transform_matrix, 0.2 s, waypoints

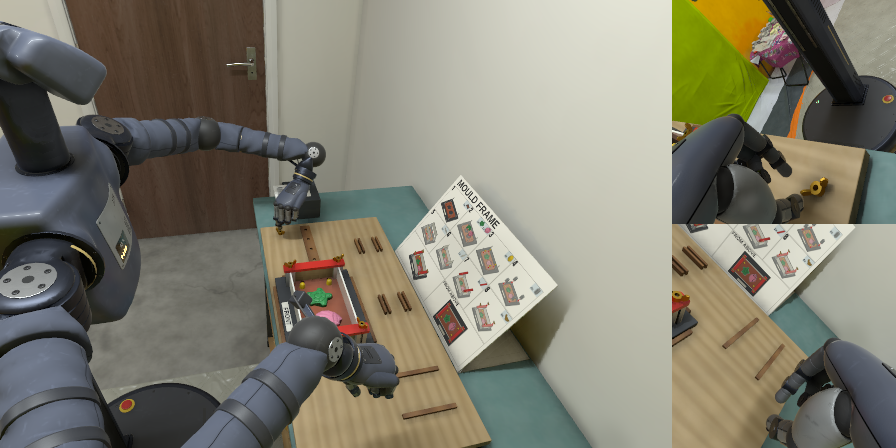R 517 -305 184, 0 0 -100, 98 19 0, 4, tips 15 33 124, 16 61 125, 6 44 74, -10 40 65, -22 39 60. L 470 317 64, -8 -7 -99, 71 70 -11, 9, tips 15 -30 124, 15 -64 126, 6 -43 74, -10 -40 66, -21 -39 59. Base. Camera 328 -667 847, 23 75 -62, 97 -24 7
right matrix: -0.192 0.981 0.005 0.517 0.981 0.192 -0.005 -0.305 -0.005 0.004 -1.000 0.184; gripper: 0.004; thumb: 0.015 0.033 0.124; index: 0.016 0.061 0.125; middle: 0.006 0.044 0.074; ring: -0.010 0.040 0.065; little: -0.022 0.039 0.060
left matrix: -0.704 0.706 -0.075 0.470 0.710 0.701 -0.074 0.317 0.001 -0.105 -0.994 0.064; gripper: 0.009; thumb: 0.015 -0.030 0.124; index: 0.015 -0.064 0.126; middle: 0.006 -0.043 0.074; ring: -0.010 -0.040 0.066; little: -0.021 -0.039 0.059
base: 0.000 0.000 0.000

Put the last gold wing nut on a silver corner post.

right index: 0.015 0.061 0.125; middle: 0.006 0.044 0.073; ring: -0.010 0.040 0.066; little: -0.021 0.039 0.059
left matrix: -0.699 0.711 -0.076 0.470 0.716 0.695 -0.073 0.315 0.001 -0.105 -0.994 0.046; index: 0.014 -0.064 0.126; middle: 0.006 -0.043 0.073
